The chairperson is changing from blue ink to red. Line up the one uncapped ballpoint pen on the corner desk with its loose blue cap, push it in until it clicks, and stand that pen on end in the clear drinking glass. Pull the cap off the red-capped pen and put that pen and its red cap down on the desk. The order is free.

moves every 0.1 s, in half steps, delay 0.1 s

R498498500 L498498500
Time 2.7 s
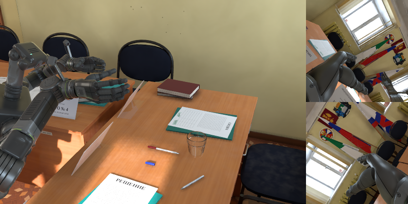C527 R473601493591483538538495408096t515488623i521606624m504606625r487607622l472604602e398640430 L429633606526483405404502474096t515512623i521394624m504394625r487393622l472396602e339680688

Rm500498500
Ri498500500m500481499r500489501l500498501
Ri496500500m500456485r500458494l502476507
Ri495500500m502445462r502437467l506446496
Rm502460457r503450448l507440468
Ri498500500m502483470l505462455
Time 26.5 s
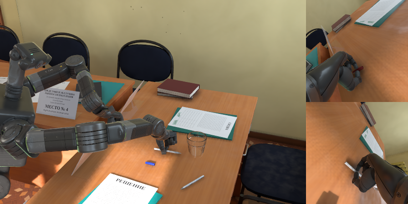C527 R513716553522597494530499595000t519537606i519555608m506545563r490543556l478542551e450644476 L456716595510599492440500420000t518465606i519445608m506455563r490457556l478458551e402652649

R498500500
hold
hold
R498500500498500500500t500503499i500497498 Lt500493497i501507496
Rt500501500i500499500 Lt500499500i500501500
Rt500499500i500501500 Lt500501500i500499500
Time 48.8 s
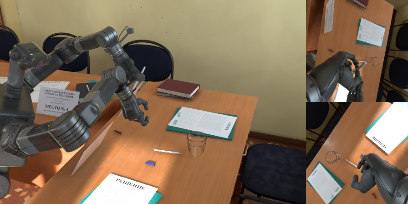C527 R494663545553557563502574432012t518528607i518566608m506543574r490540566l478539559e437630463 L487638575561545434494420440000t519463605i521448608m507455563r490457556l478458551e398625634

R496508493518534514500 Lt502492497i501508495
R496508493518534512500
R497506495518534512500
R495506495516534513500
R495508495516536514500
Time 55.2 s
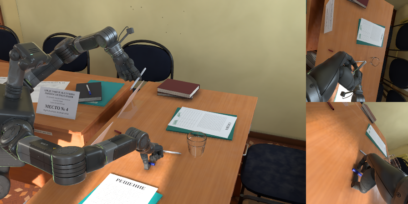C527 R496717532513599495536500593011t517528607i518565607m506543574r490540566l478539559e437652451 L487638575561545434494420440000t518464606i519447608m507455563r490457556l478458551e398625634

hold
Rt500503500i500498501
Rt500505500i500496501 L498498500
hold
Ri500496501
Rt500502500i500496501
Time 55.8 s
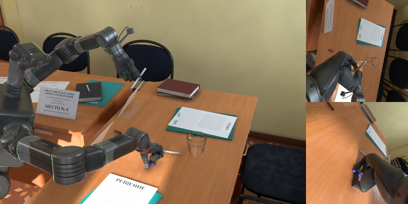C527 R496717532513599496536499593006t517532606i518563607m506543574r490540566l478539559e437652451 L487638575561545434494420440000t518464606i519447608m507455563r490457556l478458551e398625634

Ri500496501
Rt500502500i500496501
Rt500503500i500496501
Ri500496501
Rt500503500i500496501
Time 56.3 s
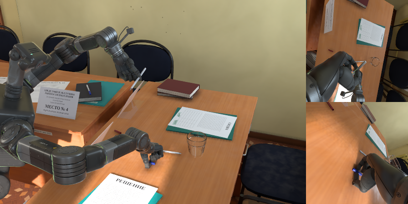C527 R496717533513599496536499593001t517535606i518558607m506543574r490540566l478539559e437652451 L487638575561545434494420440000t518464606i519447608m507455563r490457556l478458551e398625634

Rt500500499i500499499
Rt501502498i501497498m500500497r500500497l501500498
R497506495
R497498497m500500497r500500497l501500497
R497490497i500497500m500500497r500500497
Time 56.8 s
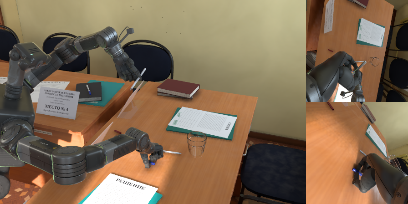C527 R496717532513599496536499593000t518536606i519557606m507544572r490540564l479539558e437652451 L487638575561545434494420440000t518464606i519447608m507455563r490457556l478458551e398625634

R498484499m500500497l500500498
R496478501t500503499i500497499m500500497r500500497l500500498
R496476501t500502499i500498499m500500497l500500498
R496478501500502500500t500501500r500501499l500501499
Rr500502500
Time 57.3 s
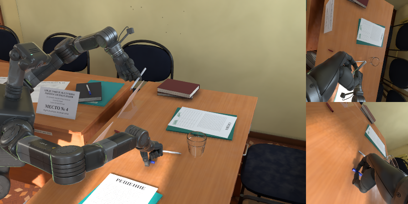C527 R496714532513599495536500593000t518536606i519557607m507544567r490540560l479540554e436651450 L487638575561545434494420440000t518464606i519447608m507455563r490457556l478458551e398625634

R498494500m500500501
Rt500502499
hold
hold
R498478500t500503499i500497499 L500498498503504497500
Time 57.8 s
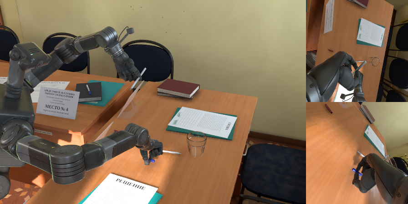C527 R496712532512599495537500593000t517535606i519557607m507544567r490542560l479540554e436650450 L487638575561545434494420440000t518464606i519447608m507455563r490457556l478458551e398625634

R498454500502500500500t501504499i501496499m500501499r500500499l500500499 L501500496508508492500
R498422499509500502500m500501498r500500498 L504502491513512484500
R495402497518502506500i501496498m500501497l500501498e486500485 L507504488517514477500
R497386495525502510500t500504498r499501498e483504482 L510504483520518474500
R496384493530502513500t500505498 L512506481520520472500
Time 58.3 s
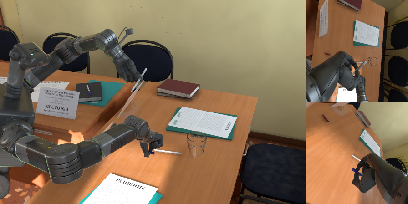C527 R496699532511599501538495592000t518536606i519556608m507545565r490542558l478541553e434649448 L488639573560544433482426435000t518464606i519447608m507455563r490457556l478458551e398625635

R494384493535502514500t500506497i501495497m500500499r500501498l500500499 L513508478520520472500
R494388493536504513500t501507497i501494497m500500499 L513508478520518472500
R492396494538504513500t501505497m500500499 L513506476522518474500e502500493
R494404493539504515500t501506497 L513506476522520474500
R495410495537504515500m500500499 L514506476522520472500
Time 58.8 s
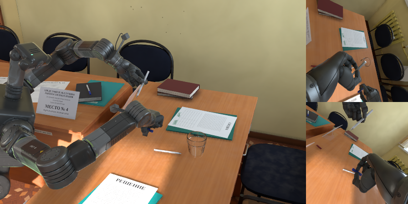C527 R495672531501596529542473587000t518536606i519556608m507545563r490543556l478541551e430649445 L492641567559543431456446428000t518464606i519447608m507455563r490457556l478458551e398627635

R495416495536504513500t500504498i500496497 L514510476520520472500
R495420497536504513500 L514510476520518472500
R495426497536502513500m500500501e499516494 L514508474520518474500
R496430499536502513500i501496498 L514506474520518474500
R496436501539504515500 L514508474520520472500
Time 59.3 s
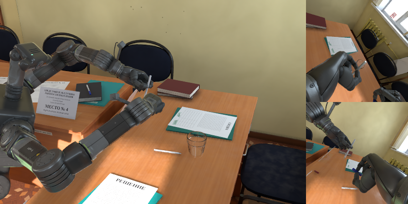C527 R494651531492581558549453574000t517536606i519556607m507545563r490543556l478541551e428651443 L496643561557542429434472430000t518464606i519447608m507455563r490457556l478458551e400628634

R497438505539504515500 L514512474522520472500
R498442507536504513500 L513510472522520472500e510512489
R499448511536504513500 L515508471520520472500e513512484
R499454513538504513500 L515508471520518472500e516516481
R503464518538504513500 L515510471520518474500
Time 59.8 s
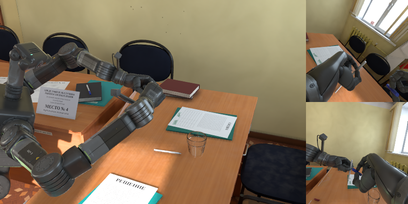C527 R494636532485558580557439554000t517536606i519556608m507545564r490543556l478541551e428653442 L500646553554542427420501440000t518464606i519447608m507455563r490457556l478458551e402631632

R506474523536504511500e504512501 L515512469520520474500e521536486
R509488527530502511500t501505498i501495497e512512507 L513512472520518474500e524548490
R510502531523502509500t501504499i501496498 L512510474517516477500e526554489
R512512530 L512510474512512482500e521548486
R511514526 L512506481507508488500e516534483
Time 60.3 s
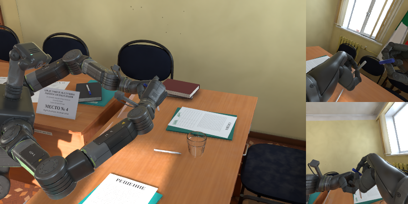C527 R496631538483532593565432535000t518536606i519556608m507545564r490543556l478541551e429656442 L504650546552544427415527456000t518464606i519447608m507455563r490457556l478458551e407639630

R504508517502500500500 L505504486e511524487
hold
hold
hold
hold
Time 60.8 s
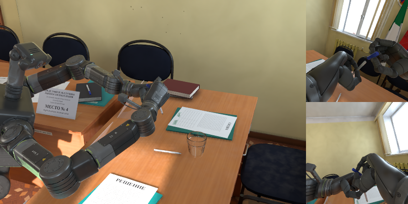C527 R498633542483529594565432533000t518536606i519556608m507545564r490543556l478541551e431657444 L506651543552543426415533460000t518464606i519447608m507455563r490457556l478458551e409644628

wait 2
R495500503499506504500
R493502506500512506500
R491504506500516508500
R491504506500516506500 L496496501
R493504506499512504500
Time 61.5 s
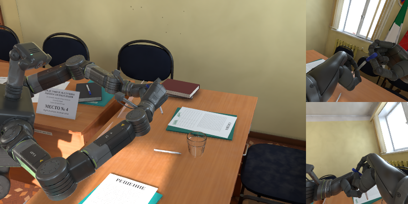C527 R497634542488529595570435529000t518536606i519556608m507545564r490543556l478541551e429657442 L506651543552543426415533460000t518464606i519447608m507455563r490457556l478458551e409644628

R497504505
R500504502500500502500
R502502501
R504498499501500504500
R504496499501498506500
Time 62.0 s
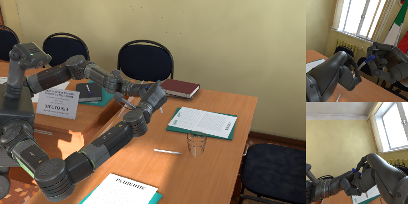C527 R498635543492529595573437525000t518536606i519556608m507545564r490543556l478541551e428657441 L506651543552543426415533460000t518464606i519447608m507455563r490457556l478458551e409644628

R503496497505496511500
R504496499506494517500
R504496499510490524500
R504496499512488530500
R503500497513486534500
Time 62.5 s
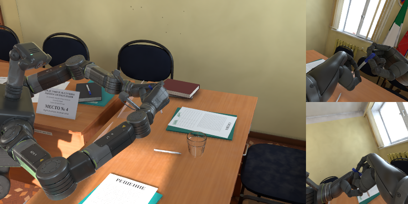C527 R499635542483521596580446526000t518536606i519556608m507545564r490543556l478541551e429657442 L506651543552543426415533460000t518464606i519447608m507455563r490457556l478458551e409644628

R504500499513486536500
R502502500515488533500e508488508 Le503502495
R500502502514488531500
R499502502510492524500t500504498i500494497
R499504504506494517500t500505497i500493496
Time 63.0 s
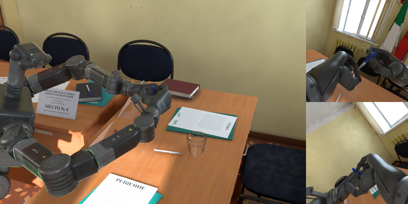C527 R500635542469503595590467530000t518536606i519556608m507545564r490543556l478541551e431655444 L506651543552543426415533460000t517464606i519447608m507455563r490457556l478458551e409644628

Rt500506497i501493496m500500499
Rt501508496i502492495
Rt501509496
Ri501491495
Rt500509496i501491495
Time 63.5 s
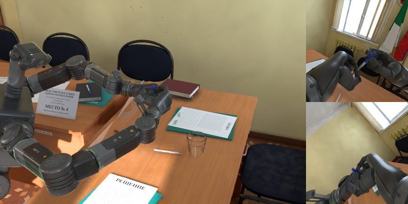C527 R500635542468499595591471531000t519536606i520556607m507545563r490543556l478541551e431655444 L506651543552543426415533460000t517464606i519447608m507455563r490457556l478458551e409644628

R496498501
R494494501
R492490500
R492486500
R492486500500500498500t500508496i501492495
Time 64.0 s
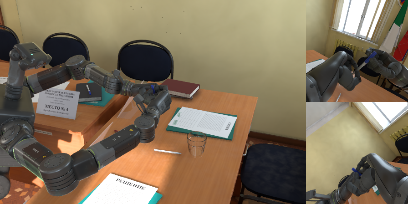C527 R499634542468500595591471531000t519536607i519556607m507545563r490543556l478541551e431655444 L506651543552543426415533460000t517464606i519448608m507455563r490457556l478458551e409644628

R494490500496502493500t499505498i500495497l500501499
R492494502494506485500t499504498i500496497
R492494502492508477500l501500500
R490492502489510474500m500500501
R490492502488512470500
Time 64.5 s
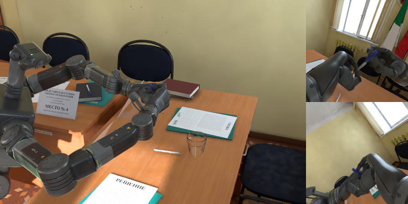C527 R499633542472507596588463529000t517536606i519556607m507545563r490543556l478542551e430654443 L506651543552543426415533460000t517464606i519448608m507455563r490457556l478458551e409644628

R488494503486512469500
R488494503485512467500
R488494503488512468500
R488494503488510470500
R490494502490508476500
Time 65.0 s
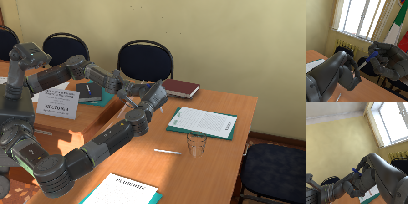C527 R497633542486524596579443525000t517536606i519556607m507545564r490543556l478542551e428654442 L506651543552543426415533460000t517464606i519448608m507455563r490457556l478458551e409644628

R492494502494506483500
R494498501496504491500
hold
R496496501500500498500
hold
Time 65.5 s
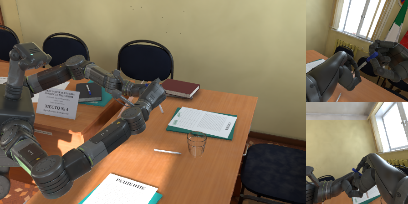C527 R497633543492529595573437526000t517536606i519556607m507545564r490543556l478542551e427654441 L506651543552543426415533460000t517464606i519448608m507455563r490457556l478458551e409644628

hold
R498500500505504497500
R498504500509510496500 Lt503492496
R498508500509512494500
R496506501507508494500
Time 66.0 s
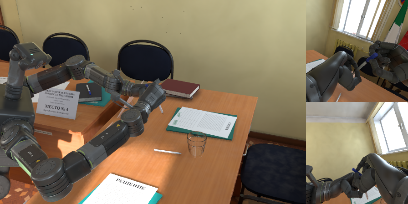C527 R497634543497526597572434520000t517536606i519556607m507545564r490543556l478542551e427656440 L506651543552543426415533460000t518464606i519448608m507455563r490457556l478458551e409644628

R499506502505504497500
R500504502
R500502502
R502498500500500502500
R502498500
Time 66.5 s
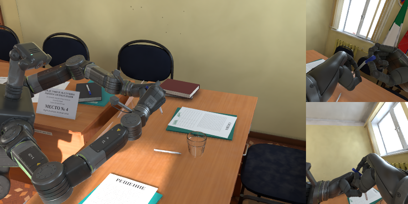C527 R498635543500523597572432516000t517536606i519556607m507545564r490543556l478542551e427659440 L506651543552543426415533460000t518464606i519448608m507455563r490457556l478458551e409644628

R502496500500500502500
R500496500
hold
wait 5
R496496499
hold
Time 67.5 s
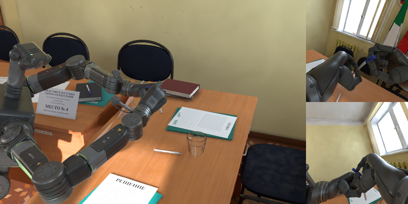C527 R498635542499522597572433516000t517536606i519556607m507545564r490543556l478542551e427659440 L506651543552543426415533460000t519464606i519448608m507455563r490457556l478458551e409644628

hold
hold
R499496502501496504500
R500496502500494506500
R502496501501492510500
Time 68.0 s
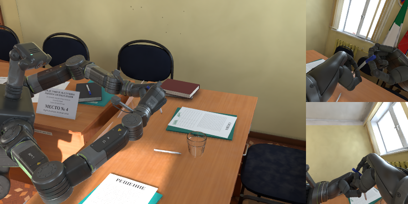C527 R498635542499522598573434516000t517536606i519556607m507545564r490543556l478542551e427659440 L506651543552543426415533460000t519464606i519448608m507455563r490457556l478458551e409644628

R502498500503492512500
R502498500505492513500
R502496500506494515500
R502496500506494517500
R500496498506492517500
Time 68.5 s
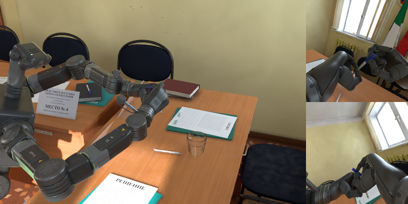C527 R499635542489518598579442519000t517536606i519556607m507545564r490543556l478542551e428657441 L506651543552543426415533460000t519464606i519448608m507455563r490457556l478458551e409644628

R501498498506492517500
R502498500506492517500
R502498500509492518500
R500498500509492520500
R502500500510490522500
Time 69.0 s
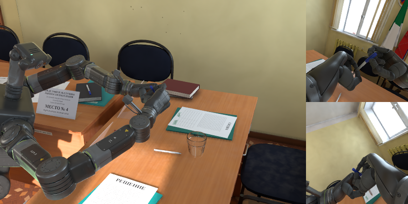C527 R500635542481510598585452521000t517536606i519556607m507545564r490543556l478542551e429656442 L506651543552543426415533460000t519464606i519448608m507455563r490457556l478458551e409644628

R502500501508490523500
R500502502507492519500 Lt500492496
R499502502505494513500
R497502503504496507500
R497500503
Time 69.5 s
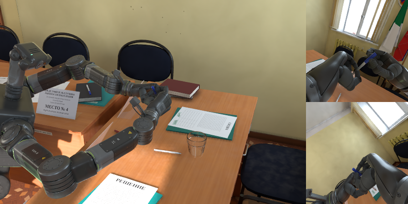C527 R500635542473499596591466525000t517536606i519556607m507545564r490543556l478542551e430656443 L506651543552543426415533460000t518464606i519448608m507455563r490457556l478458551e409644628

hold
R496498501
hold
hold
R499502502t500506497i501493496m500500501r500500501l500500501 Lt502486493i503514490m500500501r500500501
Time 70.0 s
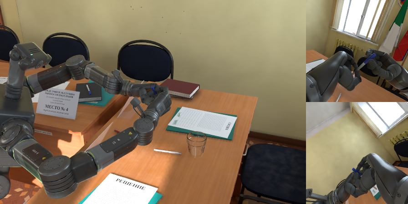C527 R500636542473499596591466525000t517536606i519556607m507545564r490543556l478542551e430656443 L506651543552543426415533460000t518464606i519448608m507455563r490457556l478458551e409644628

R499508504t501510495i502490494 Lt503480488i505519485
R500510506m500500499 Lt503479487i505519484
R500508506r499500499 Li505520484
R501508504l500500499 Lt504479487m500500499r500500499
R501508504
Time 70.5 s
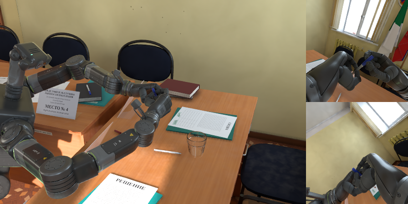C527 R501638543473499596591466525000t518536606i519556607m507545563r490543557l478542552e431657444 L506651543552543426415533460000t517463605i519448607m507455563r490457557l478458551e409644628

R501508504t500511494i502489493
R501510506t501514493i503487492
R501512506t501516491i502485490
R501510506t501518490i500484489
R500510506t502520487i504482487
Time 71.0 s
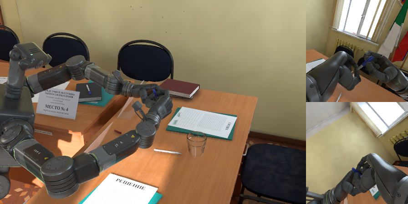C527 R502639543473498596591466525000t518536607i519556607m507545563r489543556l478542551e431657444 L507652543552543426415533460000t516462605i519448608m507455562r490457556l478458551e409645628

Rt502523485i505480485
hold
hold
L496492499t504483491i504518487r500499499l500500499
L496498501t504488494i503514490
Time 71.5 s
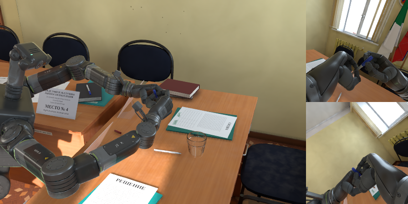C527 R502640543473498596591466525000t518536607i519556607m507545563r489543556l478542551e432657444 L507652543552543426415533459000t516462605i519448608m507455562r490457556l478458551e409645628

L499502502t503492497i502510493m500499499
L499504504t503495498i501508495
L499506504t503496499i501506496
L499508504t502497499i501505497m500501501r499500501l500500501
Rt502521486i504481486 L501510504t501497499i501504497m500501502l501500501
